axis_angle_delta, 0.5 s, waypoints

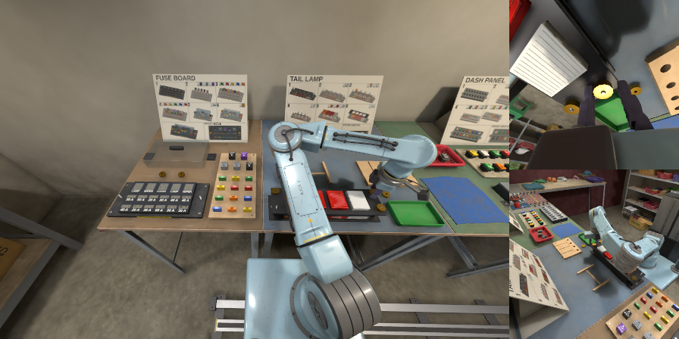R 352 -212 71, 0 0 -100, 89 -45 0, 31. Base. Camera 17 186 575, 66 1 -76, 2 -100 0

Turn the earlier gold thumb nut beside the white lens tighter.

position: -0.1 0.1 1.8; rotation: -0.02 -0.63 0.78 0.8; gripper: 3.5
base: 0.0 0.0 0.0
